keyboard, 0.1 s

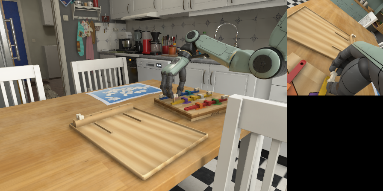R 132 237 832, -1 100 -1, -86 -1 -51, 26, tips 19 32 148, 31 78 150, 8 78 150, -13 51 67. Camera 321, -1 28 96, 100 2 0

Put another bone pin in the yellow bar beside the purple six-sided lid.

> f2 x15
